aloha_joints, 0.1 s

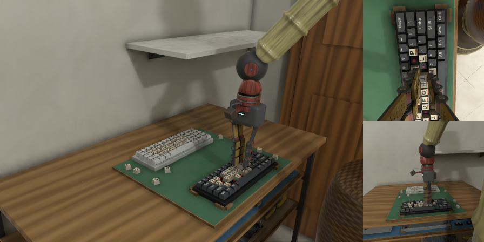R joints -39 -6 36 110 0 39 118, 360 265 68, 0 0 -100, -98 -18 0, 14. Torso joints 95. Camera -173 912 512, 73 -57 -37, -61 -79 2
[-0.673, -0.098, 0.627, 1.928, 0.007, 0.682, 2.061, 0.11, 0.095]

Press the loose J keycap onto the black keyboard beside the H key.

[-0.673, -0.092, 0.634, 1.929, 0.006, 0.668, 2.057, 0.08, 0.095]
